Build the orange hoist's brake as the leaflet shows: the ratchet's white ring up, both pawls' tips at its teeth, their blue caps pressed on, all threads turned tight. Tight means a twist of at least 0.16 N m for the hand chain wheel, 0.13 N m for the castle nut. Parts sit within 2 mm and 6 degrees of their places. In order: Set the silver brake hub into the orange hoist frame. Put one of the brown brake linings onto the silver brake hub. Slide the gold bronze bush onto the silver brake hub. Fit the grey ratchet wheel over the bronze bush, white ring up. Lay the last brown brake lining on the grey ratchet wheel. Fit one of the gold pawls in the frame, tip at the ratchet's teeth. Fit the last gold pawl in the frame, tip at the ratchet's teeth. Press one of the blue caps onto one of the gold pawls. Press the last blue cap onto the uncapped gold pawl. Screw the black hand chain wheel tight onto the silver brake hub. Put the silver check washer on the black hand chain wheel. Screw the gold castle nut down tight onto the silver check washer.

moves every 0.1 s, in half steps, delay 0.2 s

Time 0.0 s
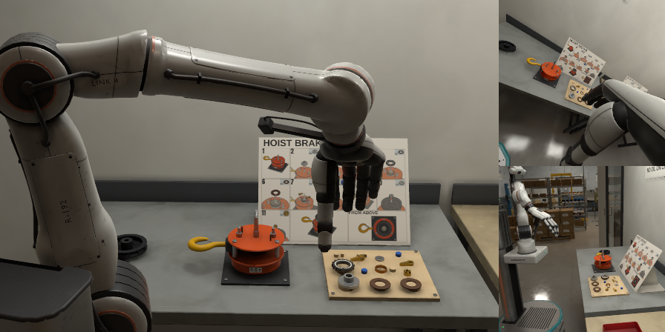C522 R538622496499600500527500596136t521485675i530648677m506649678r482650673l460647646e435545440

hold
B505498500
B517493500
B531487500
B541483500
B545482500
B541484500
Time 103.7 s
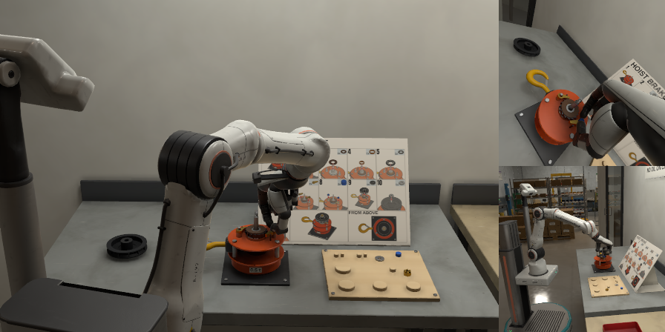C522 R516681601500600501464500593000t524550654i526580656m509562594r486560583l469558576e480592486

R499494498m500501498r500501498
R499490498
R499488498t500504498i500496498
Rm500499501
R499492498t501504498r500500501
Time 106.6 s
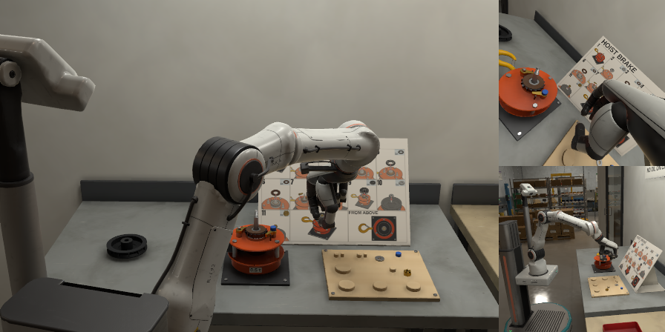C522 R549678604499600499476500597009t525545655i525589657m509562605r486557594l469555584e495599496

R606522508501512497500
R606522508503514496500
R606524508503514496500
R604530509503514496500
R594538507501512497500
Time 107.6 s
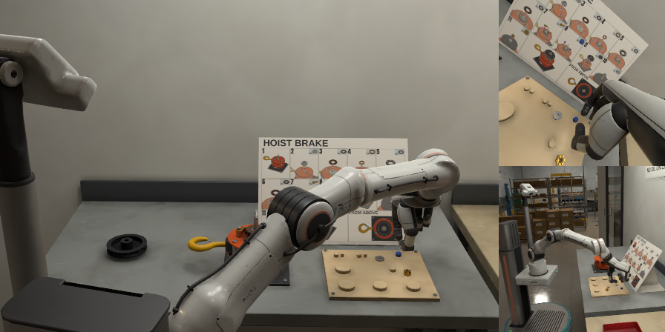C522 R600696608499600499499501600009t525545655i525589657m509562605r486557594l469555584e525628510

hold
hold
R497498499
R495506507
R492520520
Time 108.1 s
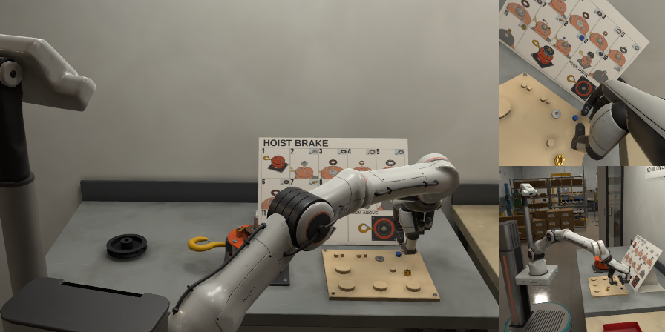C522 R601697608500600500499500600009t525545655i525589657m509562605r486557594l469555584e525628510

R492530523
R493532513
R497524504
hold
hold
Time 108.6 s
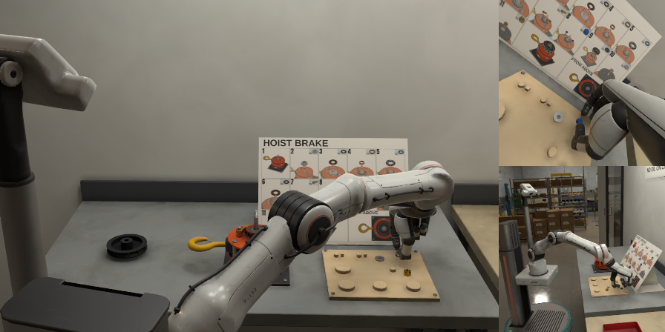C522 R599704612500600500499500600009t525545655i525589657m509562605r486557594l469555584e526631513

hold
Rt500505500i501495500
hold
Rt500504500i501495500
Rt500503500i500495500
Ri500495500
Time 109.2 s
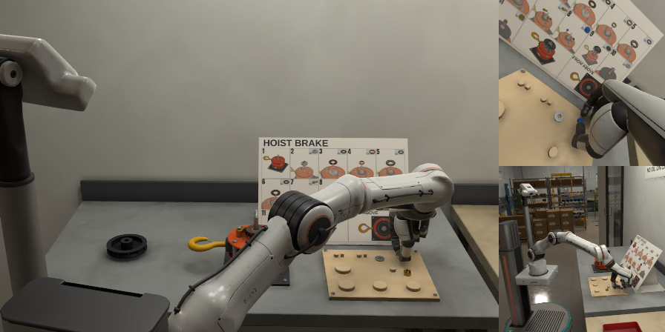C522 R599705612500600500499500600004t525549655i526585657m509562605r486557594l469555584e526631513

Rt500503500i500495500
Rt500500499i500498499
Rt500502498i500497498m500500498r500500498l501500499
Rm500500495r500500496l501501496
Rt501505498i501496498r500500496
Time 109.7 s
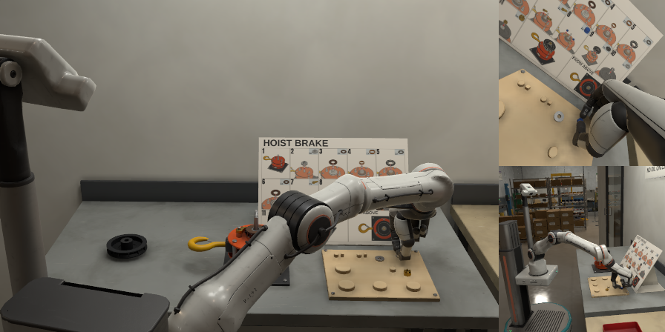C522 R599705612500600500499500600000t525551655i526580658m509562605r486557594l469555584e526631513

Rm500500495r500500496l501501496
Ri501495498m500500496r500500496l500501497
Rt501506498m500500496r500501496l500501497
Rt500505498i500496498m500500496r500501496l500501497
Rt500503499i500497499m500500496r500501497l500501497
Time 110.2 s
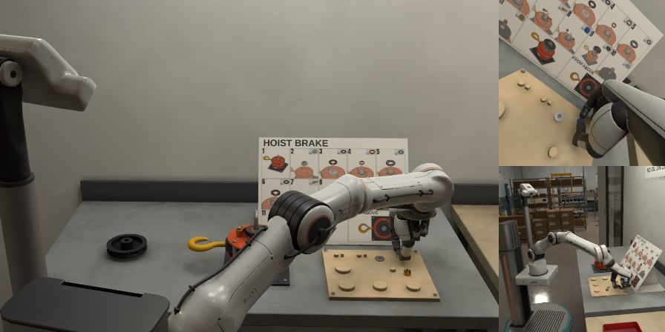C522 R599705612500600500499500600000t525550655i526580657m509562598r486557588l470557579e526631513

R496498500m500501498r499502498l500500499
hold
Rm500500501r500501500
hold
hold
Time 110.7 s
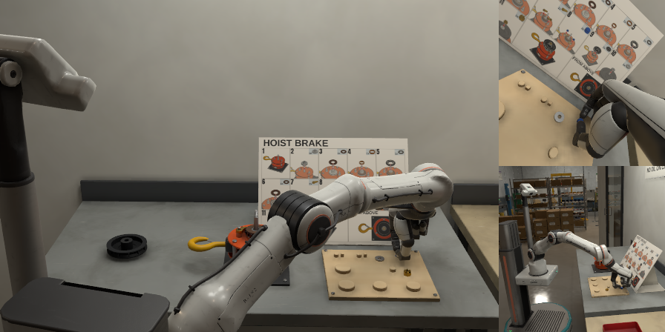C522 R599705612500600500499500600000t524550655i526580657m509563594r486559583l469558576e525631513

R494482497
R485464497
R459446495500500500500t501504498m500500501r500500501l501500501
R430442492
R409444491500498500500
R401454489t500504498i501496498m500500499r499500499l500500499
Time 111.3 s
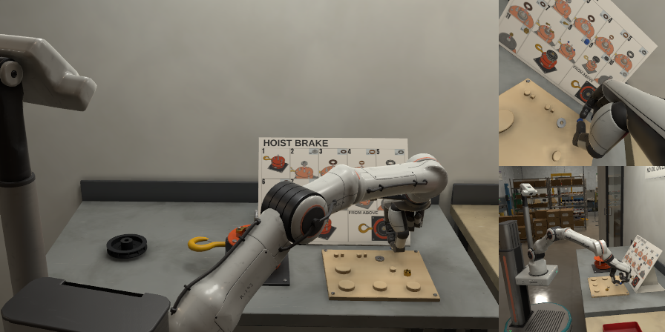C522 R593697612500600500499500600000t525551655i526580657m509562594r486559584l469558576e522625511

R399460488498496501500t500505498m500501498r499501498l500501498
R399460488i501495497m500501497r500501497l500501497
R399460488t501506498i501494497m500501497r500501497
R397460489498498501500t501506497m500501497r500501497l500501498
R400462490498496501500t501507497
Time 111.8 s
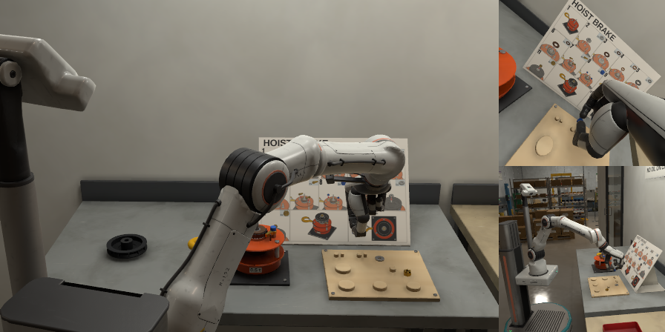C522 R566685609501600501497499600000t524551655i526580657m509563592r486560582l469559574e504605502

R401462489
R399460488
R400460490499496503500
R400460490
R400460490
